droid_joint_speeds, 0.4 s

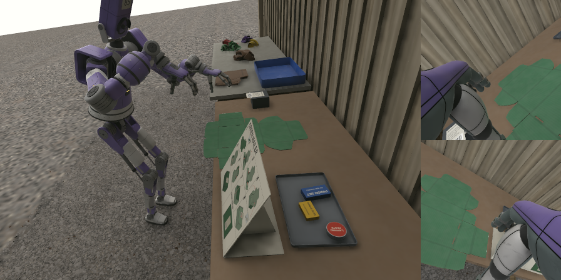R joints 89 58 -47 121 -119 94 -130, 493 -225 1120, 0 0 -100, 100 0 0, 96, tips 15 -12 123, 21 106 124, 4 106 125, -13 107 122. L joints 51 27 -28 114 14 -73 33, 575 124 995, 33 -9 -94, -94 9 -34, 96, tips 15 12 123, 21 -106 124, 4 -106 125, -13 -107 122. Torso joints 471. Base. Camera 932 -1245 1532, -27 80 -53, 96 24 -13

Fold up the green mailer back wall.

[0.01, 0.00, 0.00, 0.00, 0.00, 0.00, 0.00, 0.00, 0.000, 0.000, 0.000, 0.000, 0.000, 0.000, 0.000, 0.000, 0.000, 0.000, 0.000, 0.000, -0.77, -0.23, 0.17, 0.24, -0.70, 0.63, -0.08, 0.00, 0.000, 0.000, 0.000, 0.000, 0.000, 0.000, 0.000, 0.000, 0.000, 0.000, 0.000, 0.000, -0.001, 0.000, 0.000, 0.000]
